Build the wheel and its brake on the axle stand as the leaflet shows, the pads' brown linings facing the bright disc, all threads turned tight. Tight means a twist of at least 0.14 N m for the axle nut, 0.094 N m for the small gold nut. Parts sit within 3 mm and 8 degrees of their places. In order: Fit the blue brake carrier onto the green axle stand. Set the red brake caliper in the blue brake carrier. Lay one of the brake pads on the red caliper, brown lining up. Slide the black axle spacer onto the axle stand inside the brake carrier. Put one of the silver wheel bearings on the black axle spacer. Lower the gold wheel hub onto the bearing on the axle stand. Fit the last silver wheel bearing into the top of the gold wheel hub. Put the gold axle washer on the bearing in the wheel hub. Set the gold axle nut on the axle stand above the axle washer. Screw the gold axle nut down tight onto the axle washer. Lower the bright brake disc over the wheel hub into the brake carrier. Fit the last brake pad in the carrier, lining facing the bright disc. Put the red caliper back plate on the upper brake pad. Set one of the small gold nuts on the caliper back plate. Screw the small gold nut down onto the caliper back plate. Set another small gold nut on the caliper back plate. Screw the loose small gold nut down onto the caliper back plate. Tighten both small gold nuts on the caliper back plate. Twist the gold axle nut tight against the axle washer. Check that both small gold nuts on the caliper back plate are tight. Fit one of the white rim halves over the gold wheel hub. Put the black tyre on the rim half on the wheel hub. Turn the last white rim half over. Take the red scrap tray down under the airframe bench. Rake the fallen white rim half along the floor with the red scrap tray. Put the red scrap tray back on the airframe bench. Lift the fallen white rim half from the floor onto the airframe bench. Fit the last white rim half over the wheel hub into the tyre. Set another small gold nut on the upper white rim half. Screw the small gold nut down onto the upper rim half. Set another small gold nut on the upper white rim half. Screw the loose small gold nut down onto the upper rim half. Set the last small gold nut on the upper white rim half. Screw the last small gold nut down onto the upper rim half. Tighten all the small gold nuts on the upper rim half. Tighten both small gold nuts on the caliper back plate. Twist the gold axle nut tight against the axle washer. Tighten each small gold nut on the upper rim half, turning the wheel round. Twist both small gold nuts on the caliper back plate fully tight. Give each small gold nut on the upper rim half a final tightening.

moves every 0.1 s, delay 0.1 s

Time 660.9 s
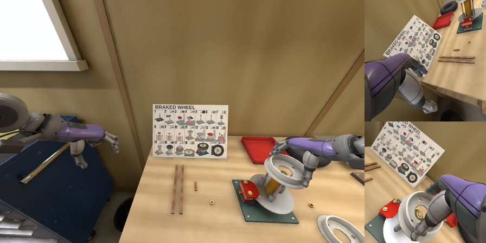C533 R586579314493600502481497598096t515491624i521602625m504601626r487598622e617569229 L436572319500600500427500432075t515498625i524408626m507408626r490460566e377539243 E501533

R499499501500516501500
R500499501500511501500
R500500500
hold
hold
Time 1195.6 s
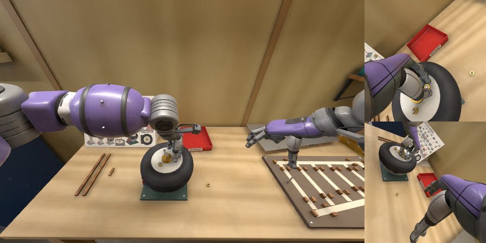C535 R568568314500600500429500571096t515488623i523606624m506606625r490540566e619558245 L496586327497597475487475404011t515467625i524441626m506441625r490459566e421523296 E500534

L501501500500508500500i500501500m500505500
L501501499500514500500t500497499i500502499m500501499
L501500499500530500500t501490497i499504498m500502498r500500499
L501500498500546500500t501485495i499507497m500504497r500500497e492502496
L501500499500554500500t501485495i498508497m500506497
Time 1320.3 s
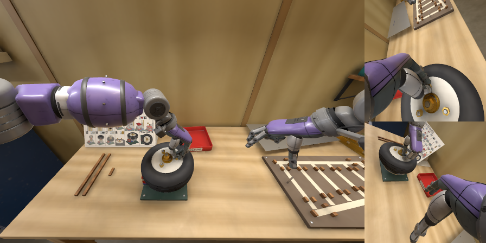C535 R568568314500600500429500571096t515488623i523606624m506606625r490540566e619558245 L496586328476597491410474465000t517460623i522442626m506454622r490457556e419520295 E500534

hold
L499503500500499501500
Lt499475489i498521491m501498502
hold
Lt499481492i501518493m500498501
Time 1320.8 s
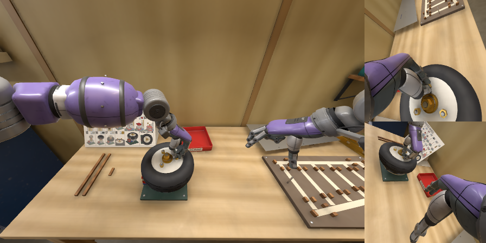C535 R568568314500600500429500571096t515488623i523606624m506606625r490540566e619558245 L496586328477597489414474456000t516461623i519441626m505454622r490457556e419519295 E500534

Lt500493498i505506499m500499500
L501503499499500500500t503502501i503498501
Lt502507502i500492502m500502498
Lt501508501i500490501m500495499r500501502
Lt500507500i500491501m500494500
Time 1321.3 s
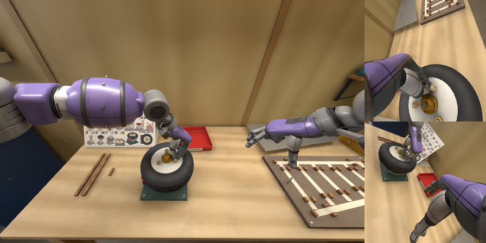C535 R568568314500600500429500571096t515488623i523606624m506606625r490540566e619558245 L496587328477597488414474456000t516459623i521446625m506453623r490457556e419519295 E500534

Lt500511501i501488501m500489502r500501503
Lt500511501i502488501m500490502r500501505
Lm500491502r500501506
Lt499508501i503491501r500501505
Lt499501501i503492502r500501504
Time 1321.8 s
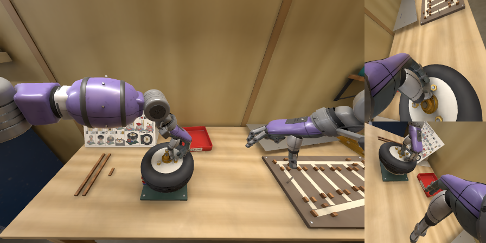C535 R568568314500600500429500571096t515488623i523606624m506606625r490540566e619558245 L496586328477597488414474456018t516471624i522438624m506439624r490459562e419519295 E500534

L500501500t499500501i503492502m501498501
hold
Li502494502
Lt499499500i501497502
Lt500499500
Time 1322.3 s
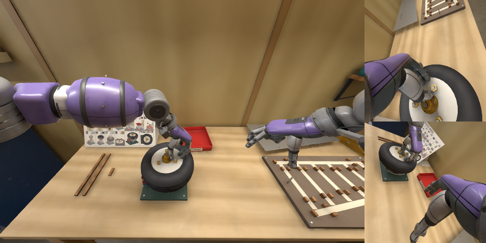C535 R568568314500600500429500571096t515488623i523606624m506606625r490540566e619558245 L496586328477597488414474455022t515471625i525433625m507436625r490460566e419519295 E500534

L499501500i500498501
L499493500
L499483500
L500473500i499502500e500485497
L500471500i499504499e500482496
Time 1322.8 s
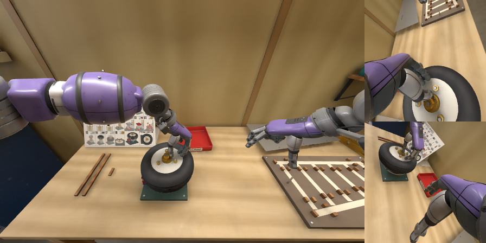C535 R568568314500600500429500571096t515488623i523606624m506606625r490540566e619558245 L496581328477597488414474456022t515471625i525432627m507436625r490460566e419517294 E500534

L501480500e501489498
L501492500
hold
hold
hold
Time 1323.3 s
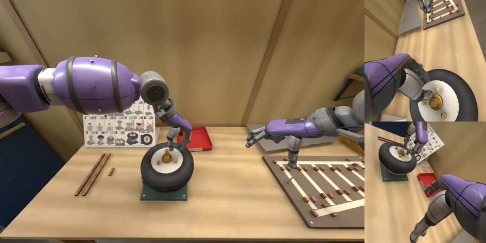C535 R568568314500600500429500571096t515488623i523606624m506606625r490540566e619558245 L496575328477597488414474456020t515471625i524436626m507436625r490460566e419513294 E500534

Le498514502
Le497528504
Le497536504
Le499536503
Le501535502
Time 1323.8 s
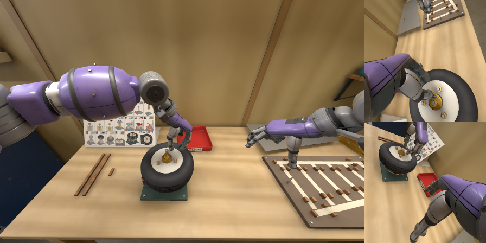C535 R568568314500600500429500571096t515488623i523606624m506606625r490540566e619558245 L496575328477597488414474456020t515471625i524436626m507436625r490460566e418522295 E500534

Le505535502
Le507535502
Le509535501
Le512536500
Le515534499
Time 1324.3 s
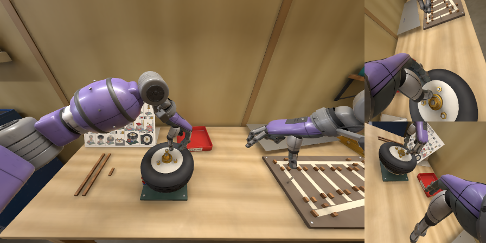C535 R568568314500600500429500571096t515488623i523606624m506606625r490540566e619558245 L496575328477597488414474456020t515471625i524436626m507436625r490460566e421541295 E500534

Le513527498
hold
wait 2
L500500500
hold
L495500504500494500500
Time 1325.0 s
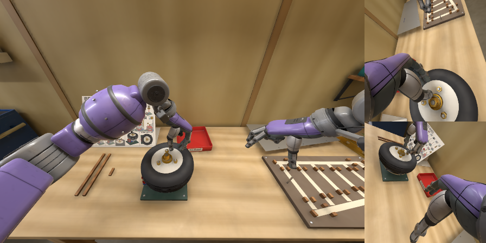C535 R568568314500600500429500571096t515488623i523606624m506606625r490540566e619558245 L496575328477597488414474456020t515471625i524436626m507436626r490460566e425551295 E500534

L489500509500488500500
L485501512500483500500
L485502513500482500500
L485507513500482500500
L485513512500483500500
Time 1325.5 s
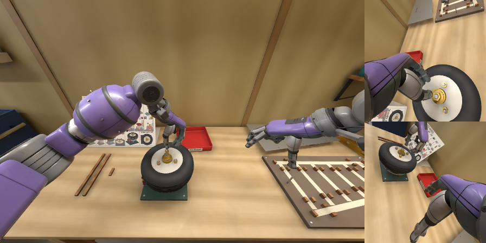C535 R568568314500600500429500571096t515488623i523606624m506606625r490540566e619558245 L491575332480597483426474438020t515471625i524436626m507436626r490460566e422551294 E500534

L487519510500486500500
L492520506501492500500
L496514503501496500500
hold
L501501500
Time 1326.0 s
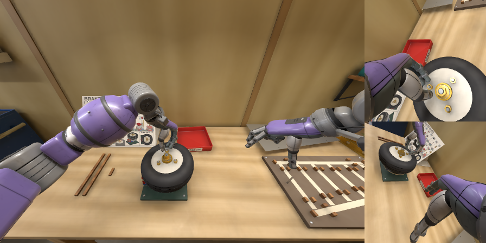C535 R568568314500600500429500571096t515488623i523606624m506606625r490540566e619558245 L486583336484597480440474425020t515471625i524436626m507436626r490460566e419555291 E500534

hold
hold
hold
L500505500
L500510500500499500500
L499509500
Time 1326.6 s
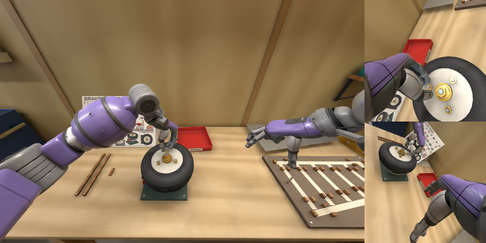C535 R568568314500600500429500571096t515488623i523606624m506606625r490540566e619558245 L486584337484597480440475424020t515471625i524436626m507436626r490460566e419555291 E500534

hold
hold
Lt500494500i500505500m500506500
hold
Lt500494500i500505500m500506500
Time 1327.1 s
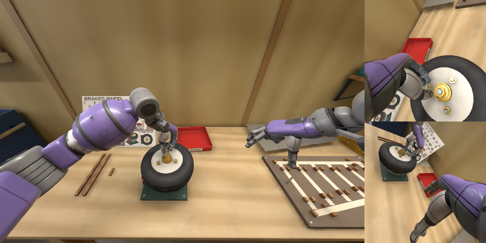C535 R568568314500600500429500571096t515488623i523606624m506606625r490540566e619558245 L486586337484597480440475424014t515468625i524439625m507439626r490460566e419556290 E500534

Lt500494500i500505500m500506500
Lt500494500i500499500m500506500
L500501499t500495498i499503499m499503498
Lt501492497i499504499m499504498r500500499
Lt501487495i499507498m499507496r500500497
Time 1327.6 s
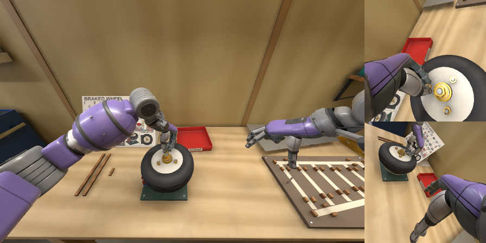C535 R568568314500600500429500571096t515488623i523606624m506606625r490540566e619558245 L486586336484597480440475424004t515462625i523443625m506444626r490460566e419556290 E500534

Lt502486495i499507498
Lr500500497
Li498507497m500508496r500500497
Li498508497
Lr500500497
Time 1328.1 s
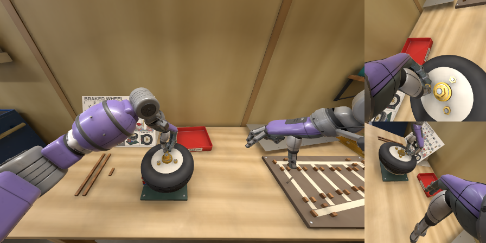C535 R568568314500600500429500571096t515488623i523606624m506606625r490540566e619558245 L486586336484597480440475424003t515461624i524443625m506444626r490460561e419556290 E500534

L501501500500501500500
L502501500500504500500r500499497
L503501500499508500500
L505501500499512500500
L507501499500518500500t501487495m500507496r500499499
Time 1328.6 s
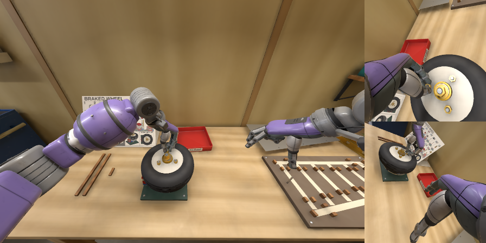C535 R568568314500600500429500571096t515488623i523606624m506606625r490540566e619558245 L487586337482597481435474429003t515462624i524443625m506445626r490459557e419556291 E500534

L509501498500522499500
L510501497500526499500
L511501496500531500500t501486495m500506497r500499499
L511501494500534500500
L510501493500536500500
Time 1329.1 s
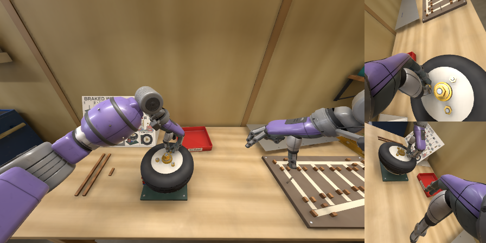C535 R568568314500600500429500571096t515488623i523606624m506606625r490540566e619558245 L491586336476597491410474464003t515462624i524443625m506445625r490458556e422556292 E500534

L510501492499537500500
L508501491499537500500
L507501490500536500500
L506501489500534500500
L504501489500532500500
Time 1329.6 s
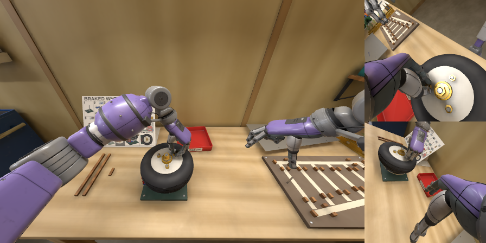C535 R568568314500600500429500571096t515488623i523606624m506606625r490540566e619558245 L495586332475597507407474525003t515462624i524443625m506445625r490457556e429554295 E500534

L503501490499530500500
L501501492499525500500
L500501493500521500500
L500501495500516500500i498509497m500505498
L500501495500510501500
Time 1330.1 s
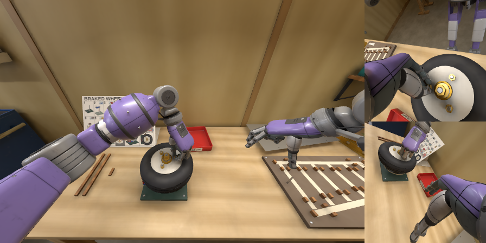C535 R568568314500600500429500571096t515488623i523606624m506606625r490540566e619558245 L496586328481597518428474564003t515462624i524443625m506445625r490457556e433553297 E500534

L499501498500505501500e500496502
L499501500
hold
Lt501486495i498507497m499506497
hold
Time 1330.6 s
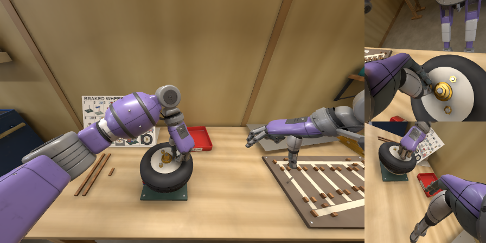C535 R568568314500600500429500571096t515488623i523606624m506606625r490540566e619558245 L496586327482597519433474569003t515462624i524443626m506445625r490457556e434552298 E500534

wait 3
Lt501489496i499506498m500505498
Lt500496499i500502499m500502499
Lt500501500i500499500m500499500
Lt500501500m500498500
Lt500502500i499498500m500498500
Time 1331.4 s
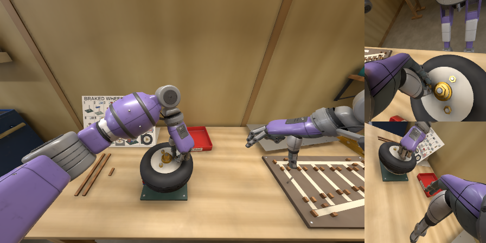C535 R568568314500600500429500571096t515488623i523606624m506606625r490540566e619558245 L496586327482596519432474569005t515463624i524442625m505445625r490457556e434552298 E500534

Lt500502500i500498500m500497500
Lt500505500i500495500m500494500r500500501
Lt500506500i500493500m500492500r500501505
Li500492500m501495500r500503506
Lt500502500i500493501r500502507
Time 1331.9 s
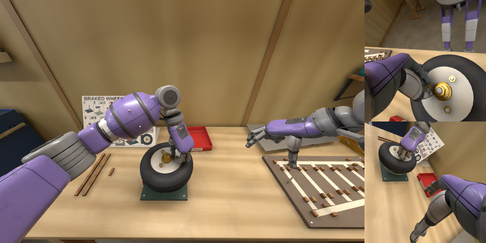C535 R568568314500600500429500571096t515488623i523606624m506606625r490540566e619558245 L496586327482596519432474569017t515469624i523438625m505437625r490458559e434552298 E500534

Li501494501r500501505
Lr500500504
Li501495501
hold
hold
L500499499500481500500i501495502
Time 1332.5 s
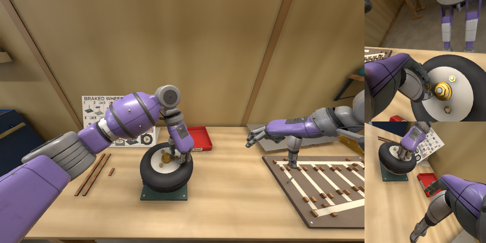C535 R568568314500600500429500571096t515488623i523606624m506606625r490540566e619558245 L496586327482597519432474569020t515470624i523435625m506436625r490460566e434552298 E500534

L500498498500463500500
L500498499500454500500
L501499500500453499500i501498501
L501500501500452499500i501500500
L500500502500453500500i500501500
